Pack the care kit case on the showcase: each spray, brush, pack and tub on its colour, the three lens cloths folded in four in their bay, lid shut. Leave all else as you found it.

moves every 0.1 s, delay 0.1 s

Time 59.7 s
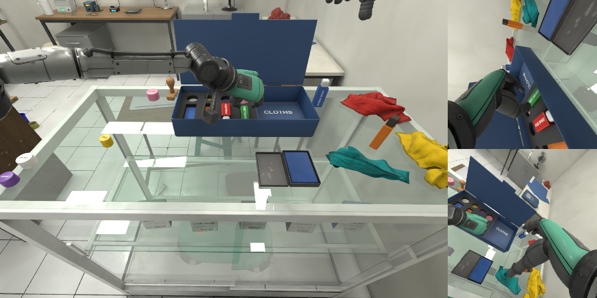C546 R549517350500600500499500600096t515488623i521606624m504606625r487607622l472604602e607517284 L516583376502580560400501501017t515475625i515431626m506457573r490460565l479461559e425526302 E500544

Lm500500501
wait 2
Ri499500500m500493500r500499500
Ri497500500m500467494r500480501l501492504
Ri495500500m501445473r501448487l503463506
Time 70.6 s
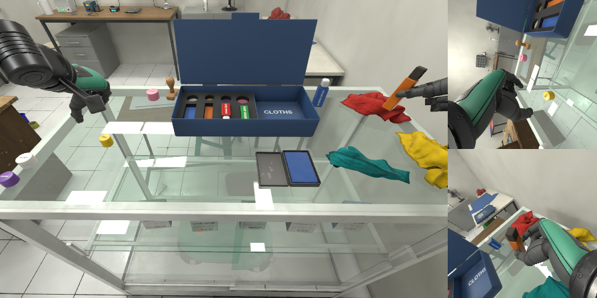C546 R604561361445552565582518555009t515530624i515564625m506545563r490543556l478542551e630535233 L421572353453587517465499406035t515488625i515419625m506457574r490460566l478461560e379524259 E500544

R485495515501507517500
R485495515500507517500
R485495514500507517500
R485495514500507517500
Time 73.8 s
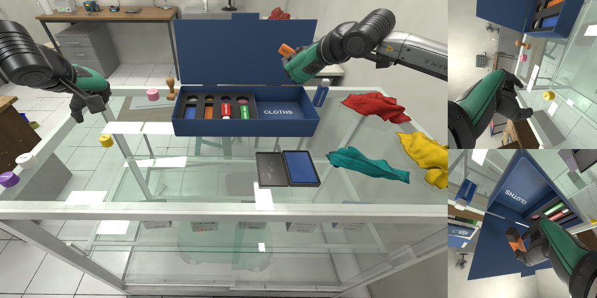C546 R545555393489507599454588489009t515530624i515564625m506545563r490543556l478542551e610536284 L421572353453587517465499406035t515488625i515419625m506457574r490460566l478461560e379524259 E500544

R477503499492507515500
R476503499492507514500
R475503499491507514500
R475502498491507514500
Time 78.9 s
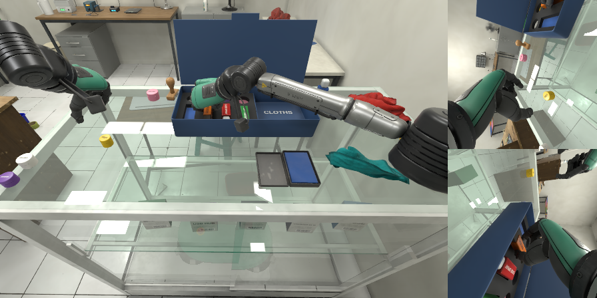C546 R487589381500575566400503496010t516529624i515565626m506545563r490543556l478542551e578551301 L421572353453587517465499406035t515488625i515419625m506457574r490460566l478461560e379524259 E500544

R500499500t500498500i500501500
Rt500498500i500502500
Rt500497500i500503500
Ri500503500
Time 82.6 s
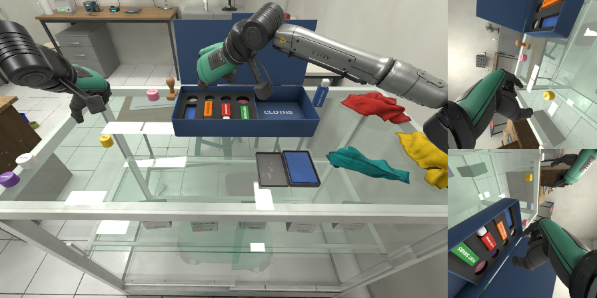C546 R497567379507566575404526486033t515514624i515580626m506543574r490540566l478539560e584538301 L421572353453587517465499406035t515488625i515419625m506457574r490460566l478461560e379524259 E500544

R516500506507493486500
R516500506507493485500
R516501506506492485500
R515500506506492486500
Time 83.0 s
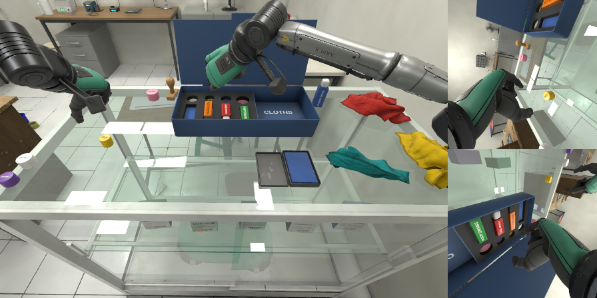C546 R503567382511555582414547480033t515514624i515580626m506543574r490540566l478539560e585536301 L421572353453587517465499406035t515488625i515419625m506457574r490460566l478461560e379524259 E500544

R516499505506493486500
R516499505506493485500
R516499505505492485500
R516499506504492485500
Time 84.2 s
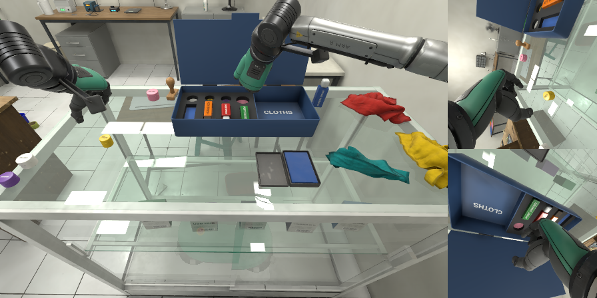C546 R523564390508531595471592473033t515514624i515580626m506543574r490540566l478539560e588528299 L421572353453587517465499406035t515488625i515419625m506457574r490460566l478461560e379524259 E500544

R517497504501493485500e501493499
R517498504500492485500
R517497504501492485500
R517499503500492484500
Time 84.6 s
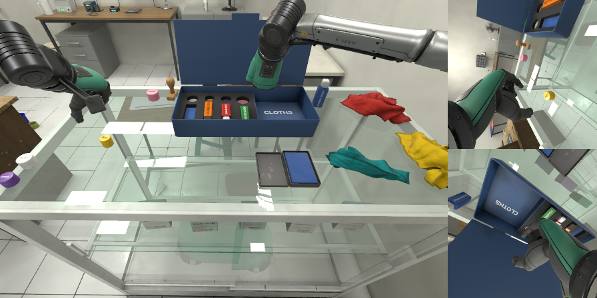C546 R531564392503528596495596472033t515514624i515580626m506543574r490540566l478539560e589526298 L421573353453587517465499406035t515488625i515419625m506457574r490460566l478461560e379524259 E500544

R517497503500492484500
R517498503499493485500
R516498502499493485500
R517498502498493484500
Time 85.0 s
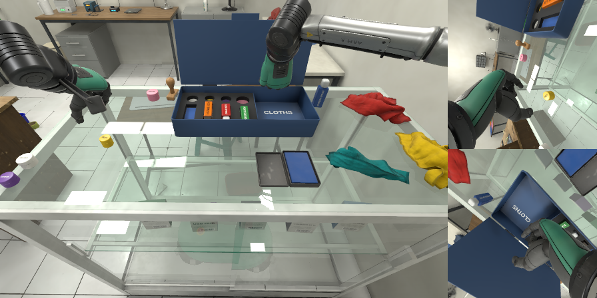C546 R537563393499528596521594473033t515514624i515580626m506543574r490540566l478539560e591524297 L421572353453587517465499406035t515488625i515419625m506457574r490460566l478461560e379524259 E500544

R518498502498493484500
R518498501498493485500
R517498501497493485500
R517498501497493484500
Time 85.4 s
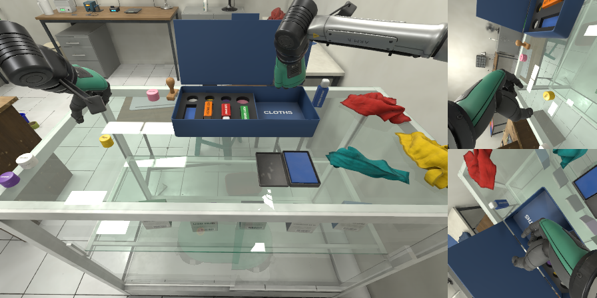C546 R545562394495532595544586474033t515514624i515580626m506543574r490540566l478539560e592522296 L421572353453587517465499406035t515488625i515419625m506457574r490460566l478461560e379524259 E500544

R518498501496493484500
R518499500496493485500
R518499500495494485500
R518499499495494485500
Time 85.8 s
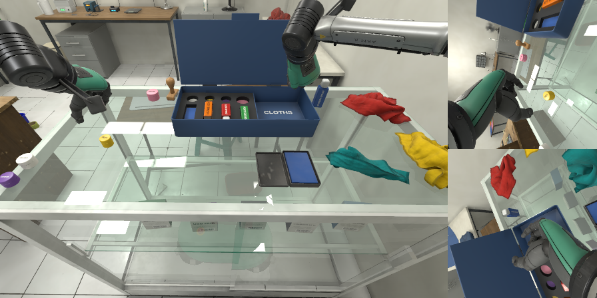C546 R552562394493538592565571475033t515514624i515580626m506543574r490540566l478539560e593520295 L421572353453587517465499406035t515488625i515419625m506457574r490460566l478461560e379524259 E500544

R518499499495494485500
R518499499494494485500
R518499499493494485500
R519499498493494485500e501491497
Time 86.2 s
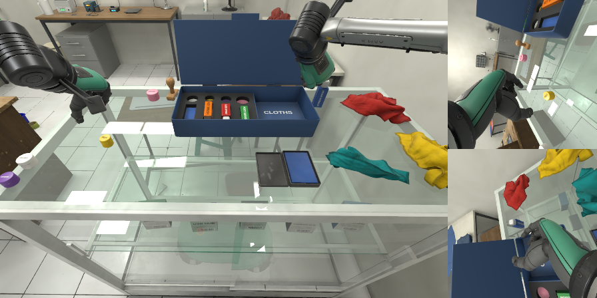C546 R560562394495547588582553476033t515514624i515580626m506543574r490540566l478539560e594519294 L421572353453587517465499406035t515488625i515419625m506457574r490460566l478461560e379524259 E500544

R519499498493495485500e501493497
R519499497493495485500e501495498
R519499497492495485500
R519498496492495486500
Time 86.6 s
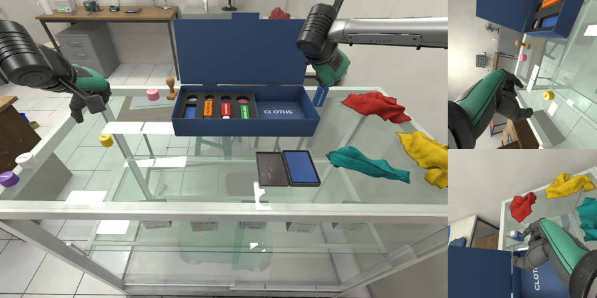C546 R568562392499557582593531479033t515514624i515580626m506543574r490540566l478539560e595516293 L421572353453587517465499406035t515488625i515419625m506457574r490460566l478461560e379524259 E500544

R520500496491496486500
R520501497491496486500
R519509501491496486500
R518520507492497488500
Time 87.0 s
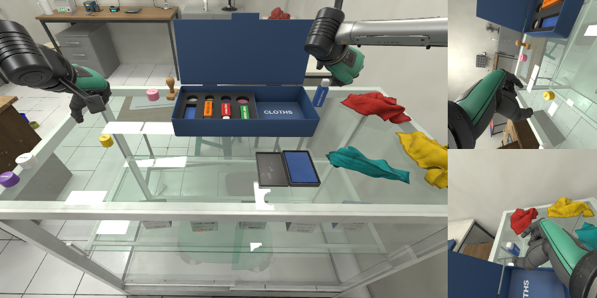C546 R577564391507566574598509483033t515514624i515580626m506543574r490540566l478539560e595515292 L421572353453587517465499406035t515488625i515419625m506457574r490460566l478461560e379524259 E500544

R512530513495498492500
R507533517498499496500
R503531517
R502526514
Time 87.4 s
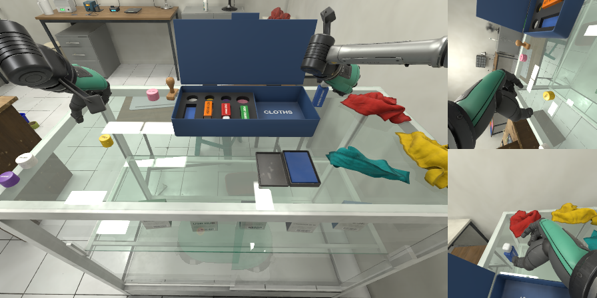C546 R581577398511569571599500484033t515514624i515580626m506543574r490540566l478539560e590521297 L421572353453587517465499406035t515488625i515419625m506457574r490460566l478461560e379524259 E500544

R501519509
R501513506
R500506503
R500502501
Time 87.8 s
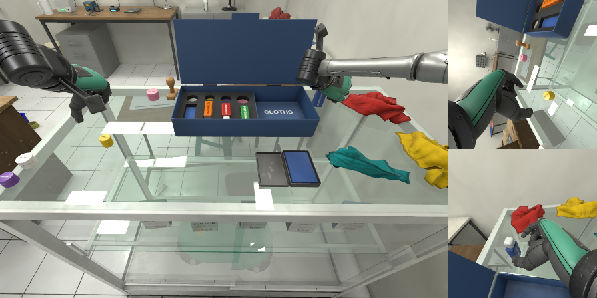C546 R581583401511569571599500484033t515514624i515580626m506543574r490540566l478539560e587525299 L421572353453587517465499406035t515488625i515419625m506457574r490460566l478461560e379524259 E500544

hold
hold
R501501502
R501503504
R501506506
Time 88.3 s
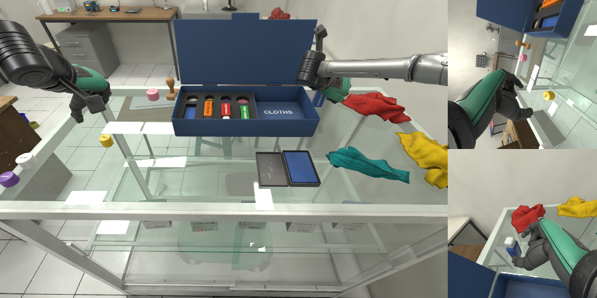C546 R581584402511569571599500484033t515514624i515580626m506543574r490540566l478539560e587526300 L421572353453587517465499406035t515488625i515419625m506457574r490460566l478461560e379524259 E500544

R501508508
R501508509
R502508508
R501506506
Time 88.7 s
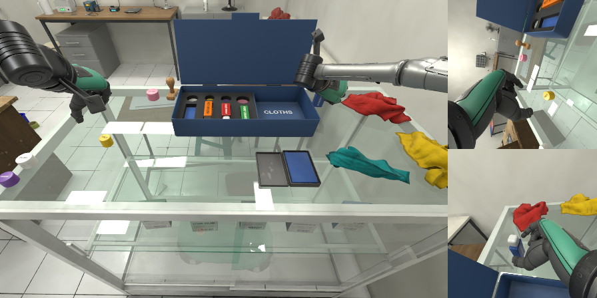C546 R582588405511569571599500484033t515514624i515580626m506543574r490540566l478539560e583529301 L421572353453587517465499406035t515488625i515419625m506457574r490460566l478461560e379524259 E500544

R501505505499500499500
hold
R500500501500500500500
hold
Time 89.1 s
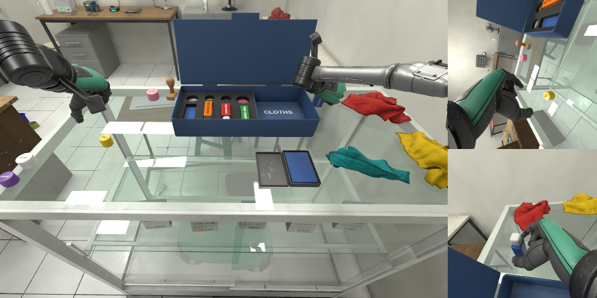C546 R582589407511570571599500484033t515514624i515580626m506543574r490540566l478539560e581531302 L421572353453587517465499406035t515488625i515419625m506457574r490460566l478461560e379524259 E500544

hold
Rt500504500i500497500
Rt500506500i500495500
hold
Rt500504500i500495500
Rt500504500i500495500
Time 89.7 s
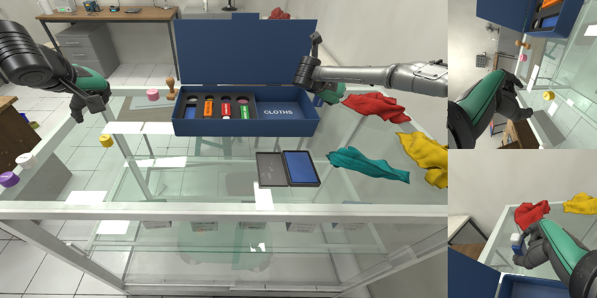C546 R582589407511570571599500484025t515519624i515575626m506543574r490540566l478539560e581531302 L421572353453587517465499406035t515488625i515419625m506457574r490460566l478461560e379524259 E500544

Ri500495500
Rt500503500i500495500
Rt500504500i500495500
Ri500494500
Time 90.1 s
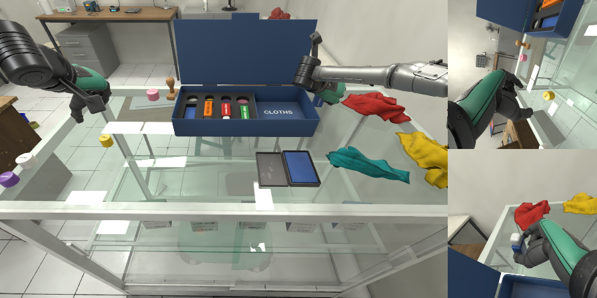C546 R582589407511570571599500484018t515523624i515569626m506543574r490540566l478539560e581531302 L421572353453587517465499406035t515488625i515419625m506457574r490460566l478461560e379524259 E500544

Rt500504500i500497500
Ri500496499
Rt500509498i501491497m500500498r500501498l501500498
Rt501514496i502485495m500500497r500500497
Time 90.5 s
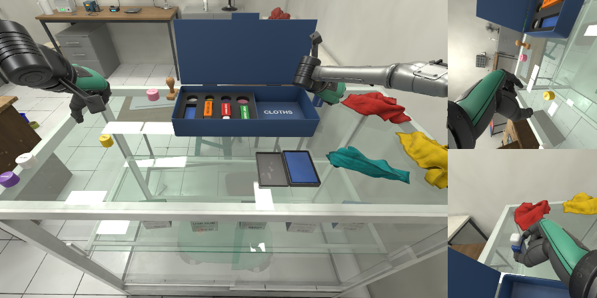C546 R582589407511570571599500484016t516524625i515568626m506543574r490540566l478539560e581531302 L421572353453587517465499406035t515488625i515419625m506457574r490460566l478461560e379524259 E500544

Ri502486496m500500497r500500497l501500497
Rt501515496i502486496m500500497r500500497
Rm500500497r500500497l501500497
Rm500500497r500500497
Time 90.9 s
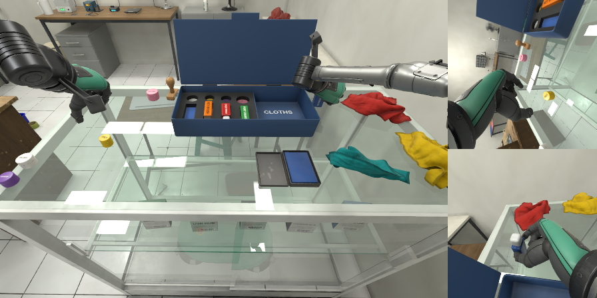C546 R582589407511570571599500484015t515525624i516566625m507543570r490540562l479539557e581531302 L421572353453587517465499406035t515488625i515419625m506457574r490460566l478461560e379524259 E500544

hold
Rm500500497r500500497l500500498
R500499499
R500494499m500500497l500500498
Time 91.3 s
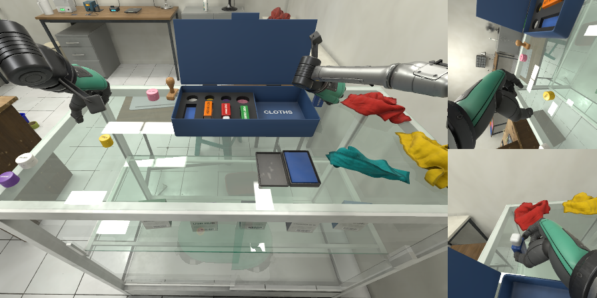C546 R582589407511570571599500484015t515525624i516566625m507543566r491540558l479539553e582531302 L421572353453587517465499406035t515488625i515419625m506457574r490460566l478461560e379524259 E500544

R500487499m500500497r499501498l500501498
R500480498
R500474495
R500468490m500502499r500502499l500501499
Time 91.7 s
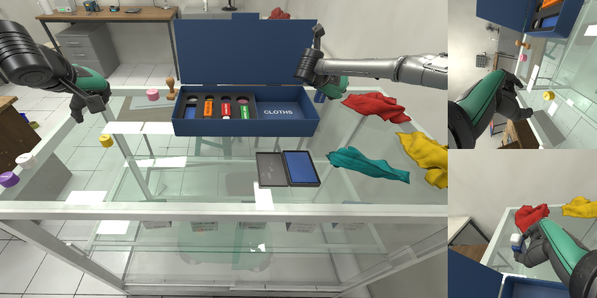C546 R582581406511570571599500484015t515525624i516566625m507543563r490541557l479540552e584527301 L421572353453587517465499406035t515488625i515419625m506457574r490460566l478461560e379524259 E500544

R500464484
R499461476500500501500
R496462471501500502500e523474481
R488471477505502507500e516481485
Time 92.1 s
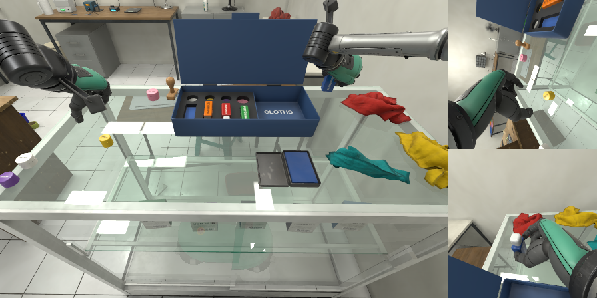C546 R581564395510568572599502484016t515525624i516566625m507545563r490542556l478541551e593516295 L421572353453587517465499406035t515488625i515419625m506457574r490460566l478461560e379524259 E500544

R480483487508503511500
R475494497510504513500
R473501503510504514500
R473504505509503514500
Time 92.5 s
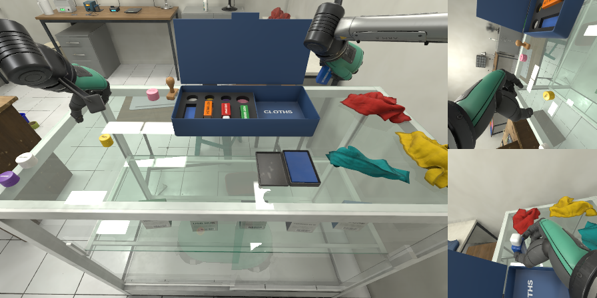C546 R570561394502559581595524481016t515525624i516566625m507545563r490542556l478541551e594515293 L421572353453587517465499406035t515488625i515419625m506457574r490460566l478461560e379524259 E500544

R474503505509503514500
R475502503509504514500
R476503502509505515500
R476503502509504515500
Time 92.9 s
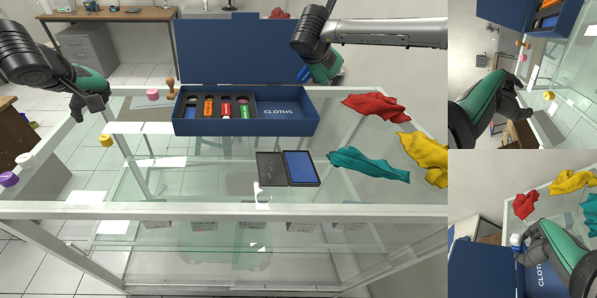C546 R561562396496549587588543480016t515525624i516566625m507545563r490542556l478541551e592517295 L421572353453587517465499406035t515488625i515419625m506457574r490460566l478461560e379524259 E500544

R476503502508504515500
R476502502507505515500
R476503501506505516500
R477503500506505516500
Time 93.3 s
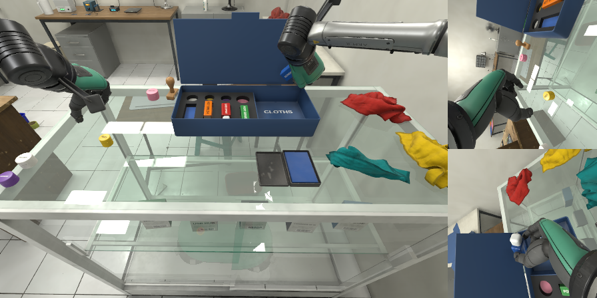C546 R550563397493538592574564479016t515525624i516566625m507545563r490542556l478541551e589520297 L421572353453587517465499406035t515488625i515419625m506457574r490460566l478461560e379524259 E500544

R477502499506505515500
R478502499505506515500
R478503499505506516500
R478503498505506516500
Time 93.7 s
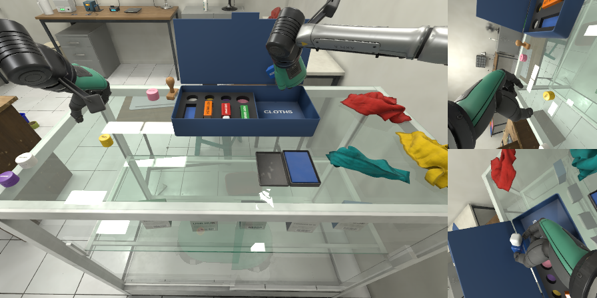C546 R541564397493530595555581479016t515525624i516566625m507545563r490542556l478541551e587523299 L421572353453587517465499406035t515488625i515419625m506457574r490460566l478461560e379524259 E500544

R478502497504505516500
R479502497503506516500
R479502497503506516500e495502503
R480502497502506516500
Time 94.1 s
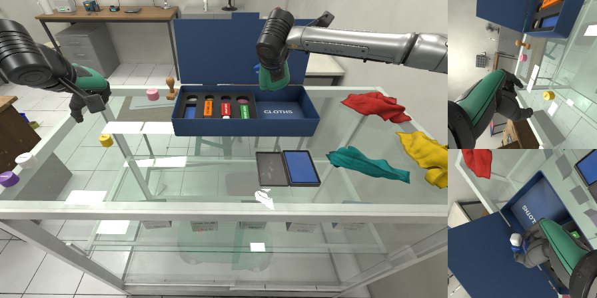C546 R532565395495523597533592479016t515525624i516566625m507545563r490542556l478541551e585525300 L421572353453587517465499406035t515488625i515419625m506457574r490460566l478461560e379524259 E500544

R480501497502506516500
R480502496501507516500 L500500500
R480502496501507516500
R481502496501506516500
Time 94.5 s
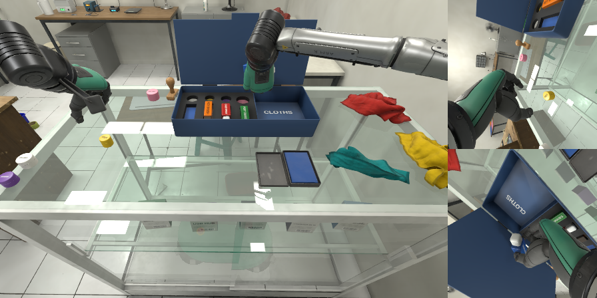C546 R522566394500521598505598479016t515525624i516566625m507545563r490542556l478541551e583527301 L421572353453587517465499406035t515488625i515419625m506457574r490460566l478461560e379524259 E500544

R481502496501506516500
R481501495500507516500
R481501494499507516500
R482500495499507516500t502515497i501487497r500501500l500501500
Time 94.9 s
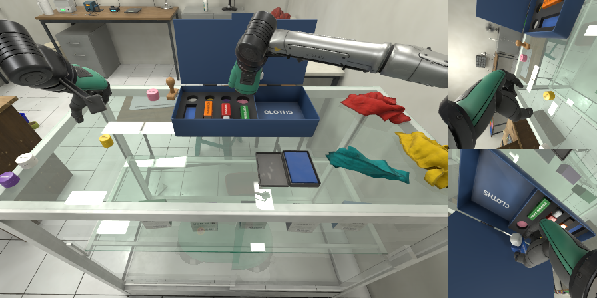C546 R515567392505522597483596479016t515525624i516566625m507545563r490542556l478541551e581530302 L421572353453587517465499406035t515488625i515419625m506457574r490460566l478461560e379524259 E500544

R482501495499507516500
R482501494498507516500
R482500494498507516500i502485496
R482500494497507516500
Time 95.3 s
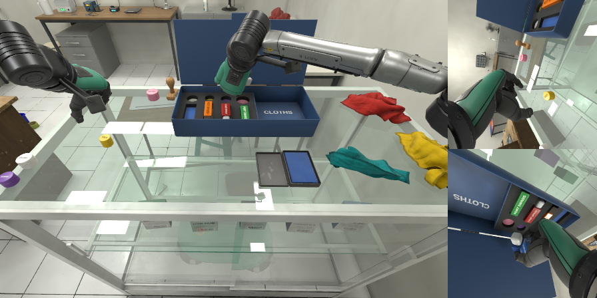C546 R508567389509527596459589479015t516526624i515568626m507545563r490543556l478542551e580533303 L421572353453587517465499406035t515488625i515419625m506457574r490460566l478461560e379524259 E500544

R483500494497507515500
R483500494497507515500
R483499493497506516500
R483498493496506516500
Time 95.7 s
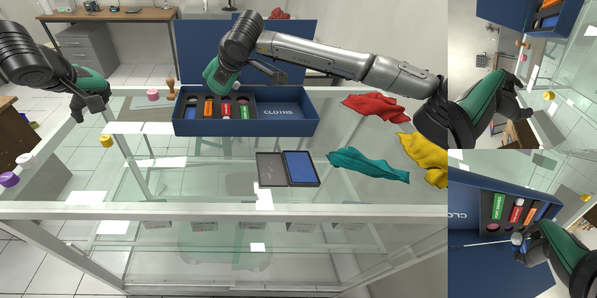C546 R501567387512534593438576480015t516526624i515567626m507545563r490543556l478542551e578536303 L421572353453587517465499406035t515488625i515419625m506457574r490460566l478461560e379524259 E500544

R484499493495507515500
R484498494495507515500e496503501
R484498494495507515500e498503500
R484498493495507515500t500513497
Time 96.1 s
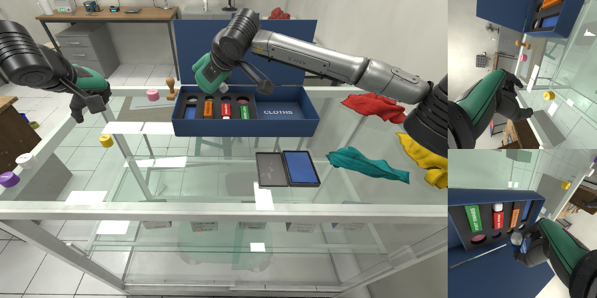C546 R493567383512545588419556483015t516526624i515567626m507545563r490543556l478542551e577538304 L421572353453587517465499406035t515488625i515419625m506457574r490460566l478461560e379524259 E500544

R484499493494507515500
R485497493494507515500
R486497493494506515500
R486496494494506515500
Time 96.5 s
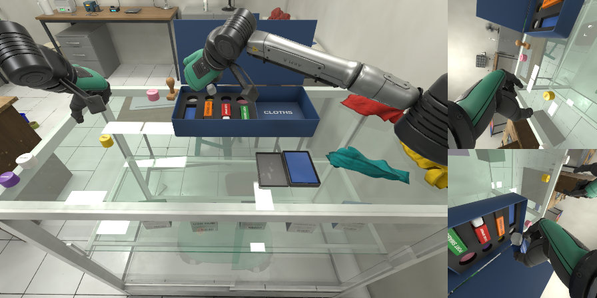C546 R487567380510556582407535487016t516525624i515567626m507545563r490543556l478542551e575541304 L421572353453587517465499406035t515488625i515419625m506457574r490460566l478461560e379524259 E500544

R486496494493507515500
R486495493493507514500
R486495493493506514500
R485499494493506514500t499514496
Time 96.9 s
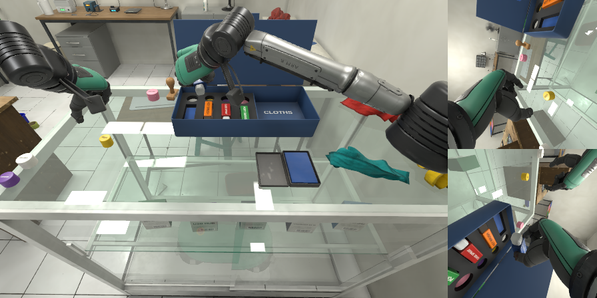C546 R481565377505565576402516493016t516525624i515567626m507545563r490543556l478542551e574544304 L421572353453587517465499406035t515488625i515419625m506457574r490460566l478461560e379524259 E500544

R485504496493506514500
R487518500495504510500
R489530503497503506500
R491534505e492514499
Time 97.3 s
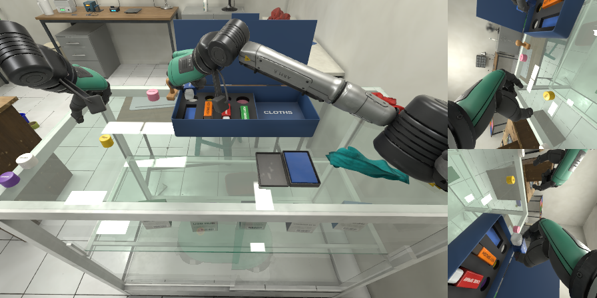C546 R475572377500572570400501499015t515526624i515567626m507545563r490543556l478542551e571550304 L421572353453587517465499406035t515488625i515419625m506457574r490460566l478461560e379524259 E500544

R493529505500500501500e494510499
R496521504
R498514502
R499508501
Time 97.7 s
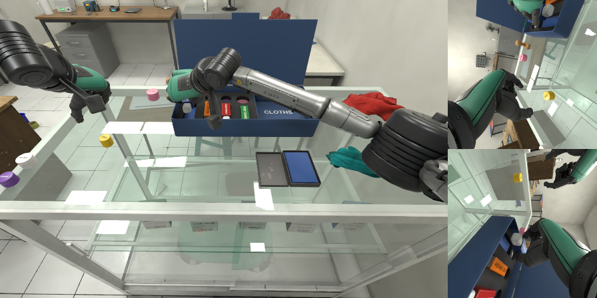C546 R473583379499572570400500499015t515526624i515567626m507545563r490543556l478542551e569554303 L421572353453587517465499406035t515488625i515419625m506457574r490460566l478461560e379524259 E500544

hold
hold
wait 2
R501500499500500501500
R501501499500500502500
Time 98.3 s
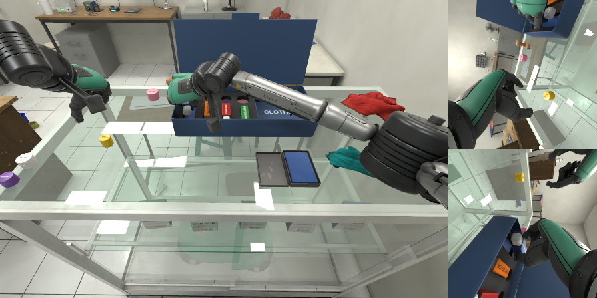C546 R473583379499572570400500499015t515526624i515567626m507545563r490543556l478542551e569554303 L421572353453587517465499406035t515488625i515419625m506457574r490460566l478461560e379524259 E500544

R500502499500500502500
R500503499500500502500
R500503499500501503500
R500503499500501503500
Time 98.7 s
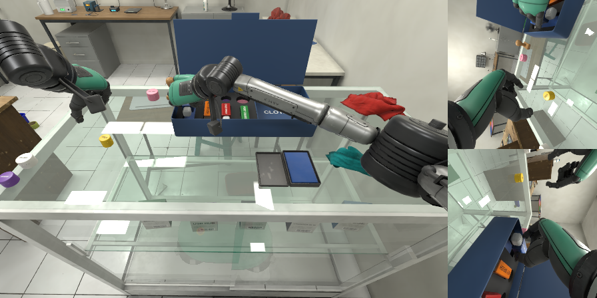C546 R473584378497572569400496499015t515526624i515567626m507545563r490543556l478542551e570556302 L421572353453587517465499406035t515488625i515419625m506457574r490460566l478461560e379524259 E500544

R500503498500500503500
R501503498500500503500
R501504499500500503500
R500505499500500503500
